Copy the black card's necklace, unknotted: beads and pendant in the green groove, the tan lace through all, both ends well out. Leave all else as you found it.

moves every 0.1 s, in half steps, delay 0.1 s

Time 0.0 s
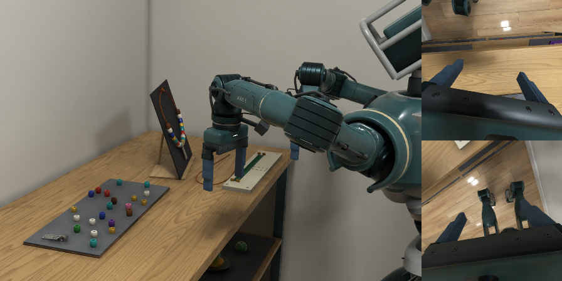C516 R571612620500600499560501580110e600575689 L515610557499600500440499420110e550557491

hold
R500498500 L500496500
R500490500e500490500 L500490500e500490500
R500478500e500478500 L500480500e500478500
R500468500e500466500 L500468500e500466500
R500460500e500460500 L500460500e500460500
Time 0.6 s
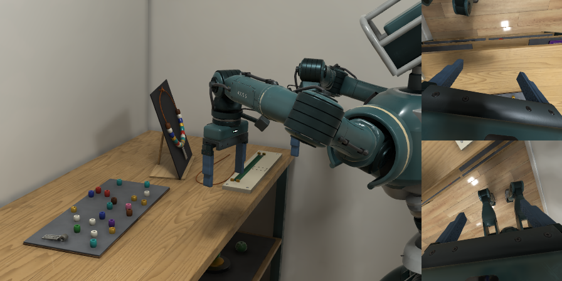C516 R571609620500600499560501580110e600573689 L515606557499600500440499420110e550555491

R500450500e500454500 L500450500e500456500
R500446500e499452498 L500446500e503454501
R500454500e500458500 L500454500e503458501
R500464500e500464500 L500464500e500464500
R500468500e500464500 L500468500e497464499
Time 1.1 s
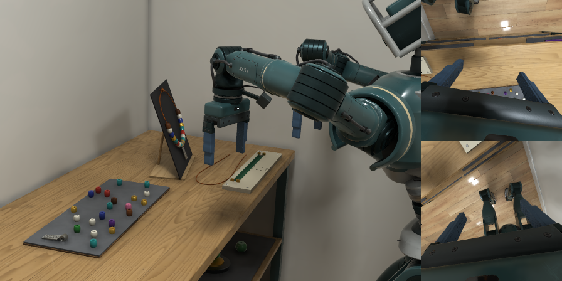C516 R571596620500600499560501580110e600561688 L515594557499600500440499420110e550543491

R500460500e500458500 L500460500e500458500
R500458500e500458500 L500458500e500458500
R500458500e500458500 L500458500e500458500
R500458500e500458500 L500458500e500458500
R500460500e500460500 L500460500e500458500
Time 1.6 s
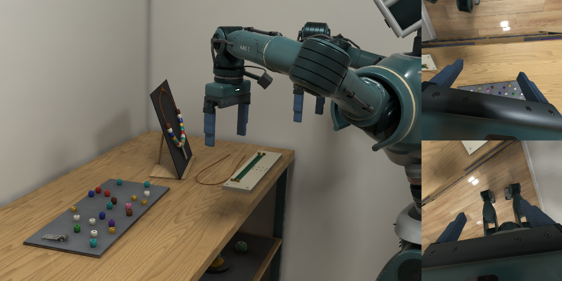C516 R571586620500600499560501580110e600551688 L515583557499600500440499420110e550532491

R500458500e500458500 L500458500e500458500
R500458500e500458500 L500458500e500458500
R500458500e500458500 L500458500e500458500
R500460500e500460500 L500458500e500458500
R500458500e500458500 L500458500e500458500
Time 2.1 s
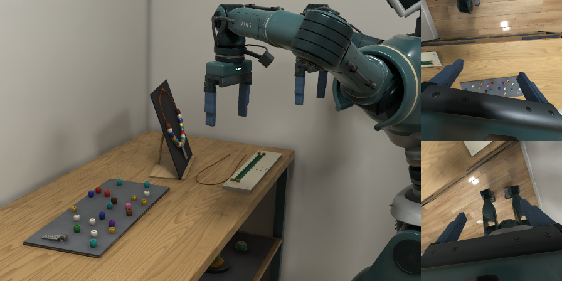C516 R571574620500600499560501580110e600539688 L515572557499600500440499420110e550521491

R500458500e500458500 L500458500e498458501
R500456500e500456500 L500456500e498456501
R500456500e500456500 L500456500e500456500
R500460500e500458500 L500460500e500458500
R500468500e501464502 L500470500e497462499
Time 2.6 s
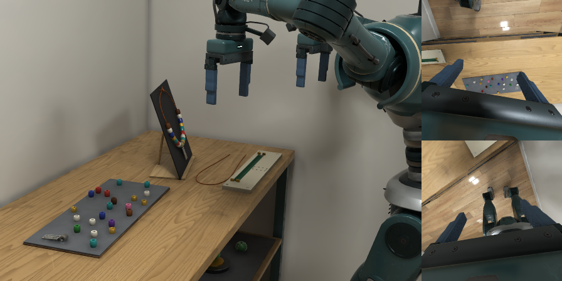C516 R571563620500600499560501580110e600528688 L515560557499600500440499420110e550509491

R500480500e501474502 L500480500e497472499
hold
R500498500 L500498500
hold
hold
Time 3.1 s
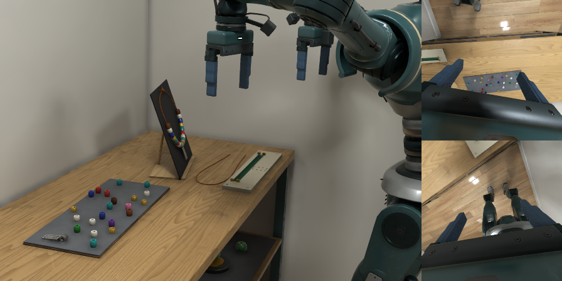C516 R571559620500600499560501580110e600522689 L515557557499600500440499420110e550504491

hold
hold
B501501495
B503503485
B506507472
B508510459
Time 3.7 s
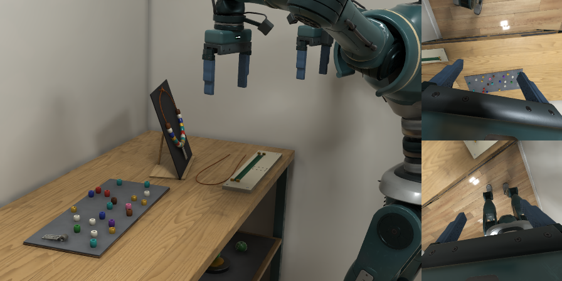C516 R571559622500600499563501578110e601522689 L513556560499600500437499422110e548504492

B511512448
B513513440
B515515432
B515516427
B516517423
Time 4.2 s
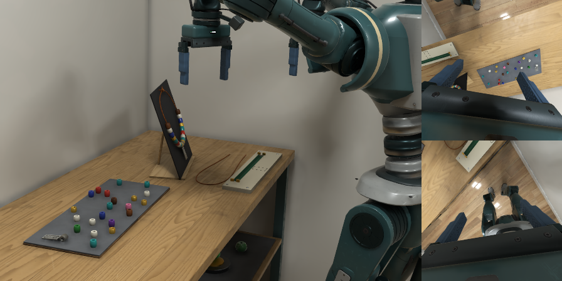C516 R570559634499600499578501563110e613522693 L500556587499600500422499437110e522504511

B516517423
B516516425
B516515428
B514514434
B512513442
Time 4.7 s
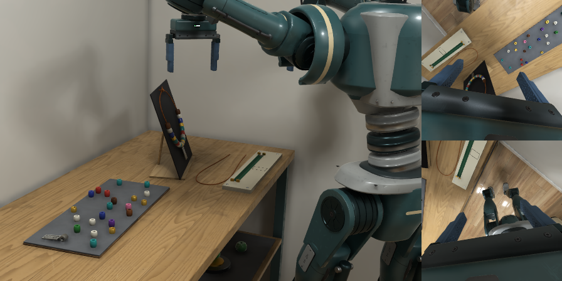C516 R573559649499600499592501539110e631522694 L493556623499600500408499461110e492504545

B510511452
B508508463
B505505475
B502503487
hold
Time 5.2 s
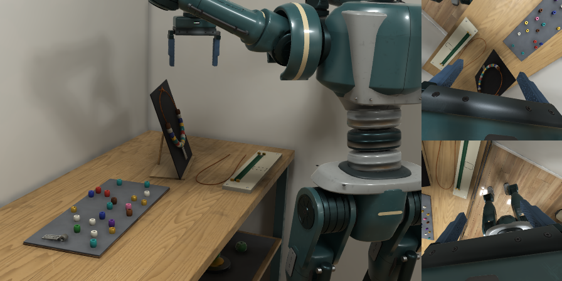C516 R577559657499600499597501525110e641522693 L493556643499600500403499475110e480503568

hold
hold
hold
hold
hold
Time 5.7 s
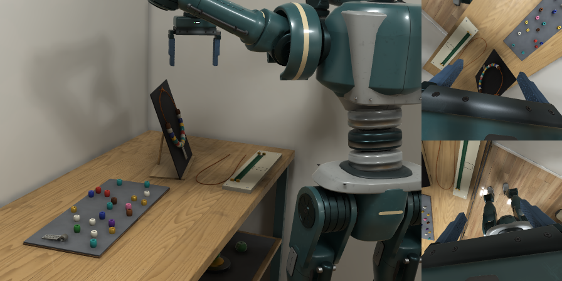C516 R577559657499600500597501525110e641522692 L493556643499600501403499475110e479504569

E503500
E517502
E533504
E539505
hold
hold
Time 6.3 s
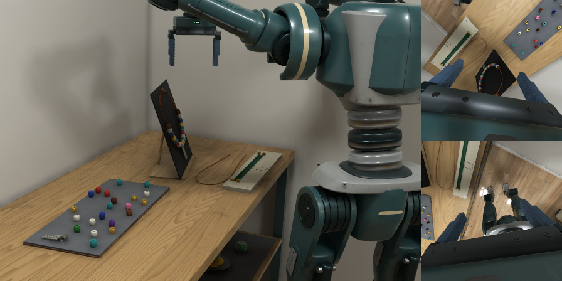C516 R577559657499600500597501525110e641522692 L493556643499600501403499475110e479504569

hold
hold
hold
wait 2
L491524478492510503460
L480552454480520506460
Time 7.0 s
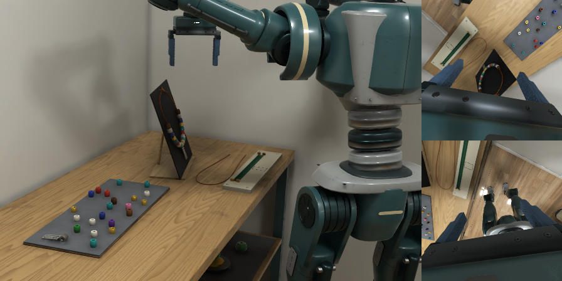C516 R577559657499600499597501525110e641522692 L493557642499600500403499476110e479504569

L469578436472530510460
L460594425466536510460
L454600420464540510460
L452600423462540511460
L443602429462540514460
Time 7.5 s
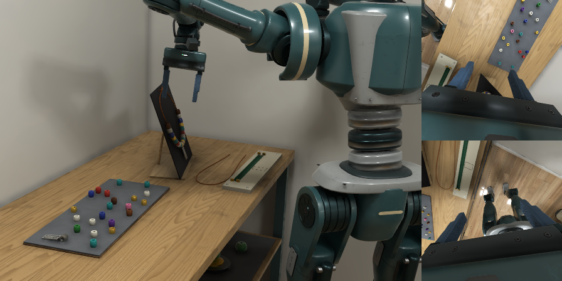C516 R577559657499600499597501525110e641522692 L483580624486595474401488508066e479506567

L439602436464540513500
L434602445462540511500
L429602450462540511500
L422602458464540513500
L419600464467540513500
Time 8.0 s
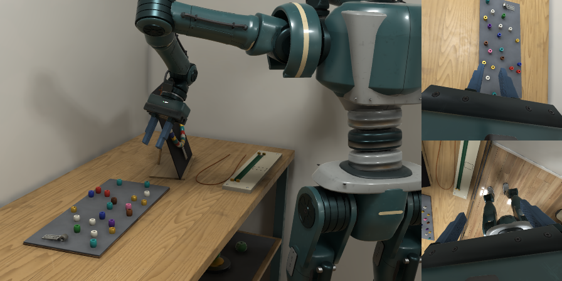C516 R577559657499600500597501525110e641522692 L465607608462579452413488548031e473518574

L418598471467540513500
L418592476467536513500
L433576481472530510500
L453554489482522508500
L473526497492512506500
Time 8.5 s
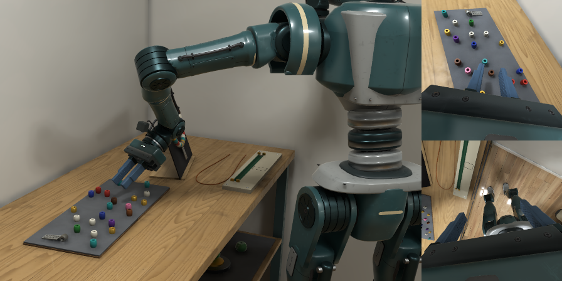C516 R576559657499600500597501525110e641522692 L445631601440560447434500575031e474549573

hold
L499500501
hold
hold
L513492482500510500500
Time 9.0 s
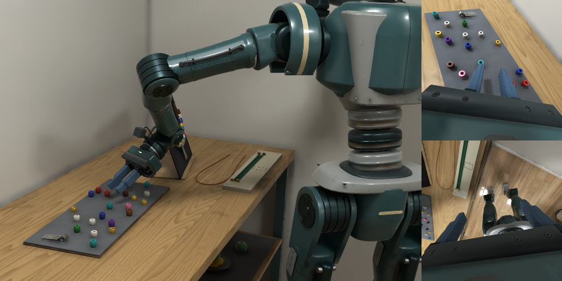C516 R577559657499600500597501525110e641522692 L443633601437557448436500577031e475553573

L531484461500522500500
L550486440500534500500
L562494430500540500500
L556504437501534499500
L538510456501524499500
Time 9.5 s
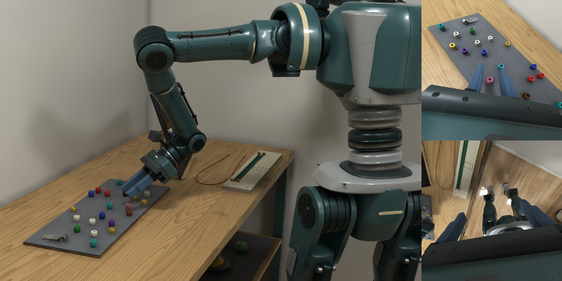C516 R577559657499600499597501525110e641522692 L455631588425557466459500591031e473538572

L520508478
L507504493499502499500
hold
L499500501500500500500
L499500501
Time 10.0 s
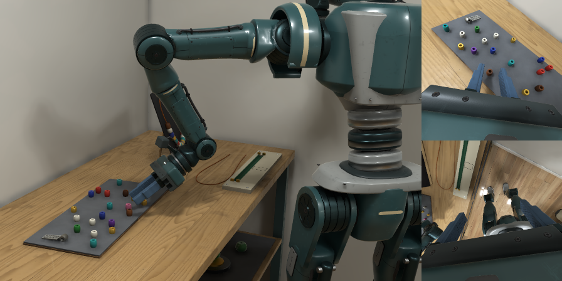C516 R577559657499600499597501525110e641522692 L458632584423558472466500594031e472536572

hold
L499504499
L493526496
L487546493499500501500
L488544495
L494528497
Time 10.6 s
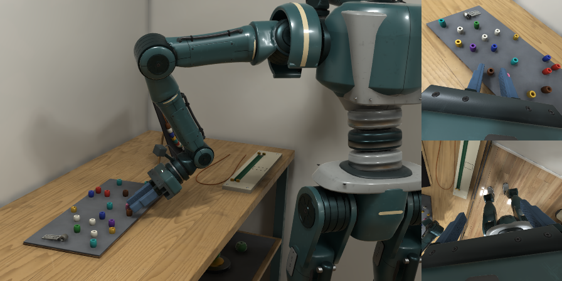C516 R577559657499600500597501525110e641522692 L456639583423557472466500594031e473541570

hold
L500502500
L500502500501500499482
hold
L500502500499500499500
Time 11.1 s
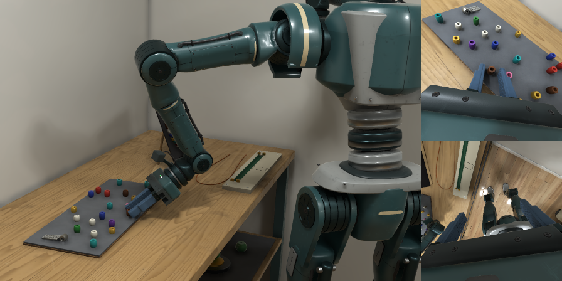C516 R577559657499600500597501525110e641522692 L456641583423557472466499594023e474545569

hold
hold
hold
L512478511505496494500
L525456526511492488500
L547448549520486481500
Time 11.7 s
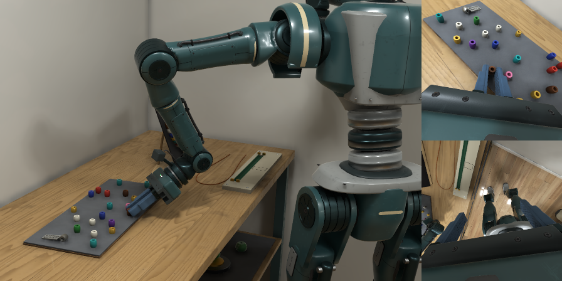C516 R577559656499600500597501525110e641522692 L457639584424559472465499594015e474543570

L569456567529478472500
L579474576534476466500
L583492582537474463500
L584500583537474463500
L585502584537474463500
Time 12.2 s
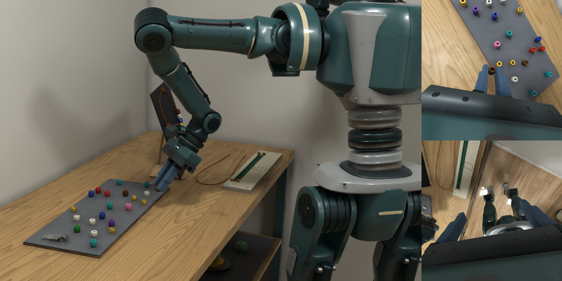C516 R577559657499600500597501525110e641522692 L475630601447582479447487584015e472528576

L584502583537474463500
L584502583537476463500
L584500583537476463500
L585500584537474463500
L584500583537474463500
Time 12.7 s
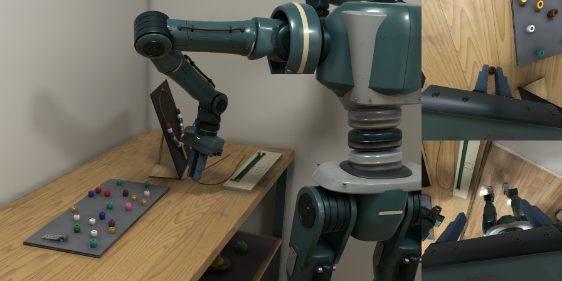C516 R577559657499600500597501525110e641522692 L497630623481598502424484563015e472531575

L585502582535476465500
L585504582535476465500
L579508576534478466500
L563514561529482472500
L543518542520486481500
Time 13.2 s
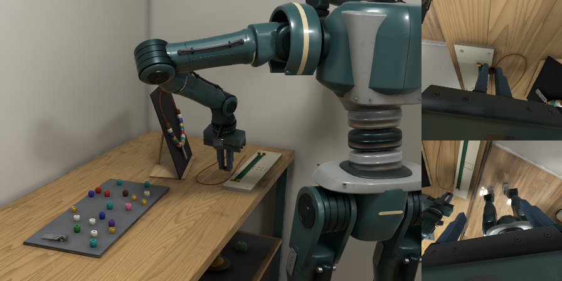C516 R577559657499600500597501525110e641522692 L520631645509594533409495541015e474547573

L524512522509492490500
L507504507504498496500
hold
hold
L504518501
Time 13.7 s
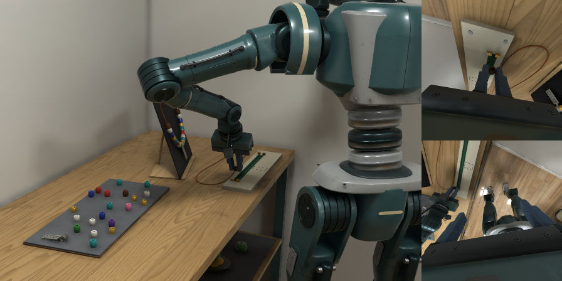C516 R577559657499600500597501525110e641522692 L526633651516589543406500534015e476555572

L507532504
L506534503
L501526501500500503510
L500516500
hold
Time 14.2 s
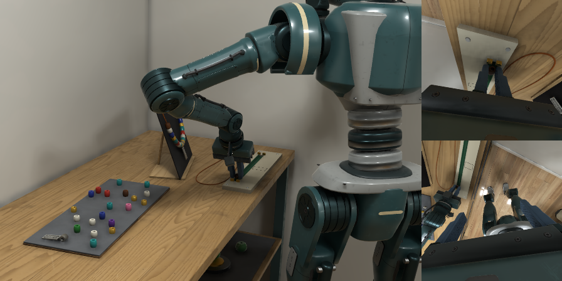C516 R577559657499600499597501525110e641522692 L527640652515589543406500534015e478562572

hold
hold
hold
hold
L484478491493506507500
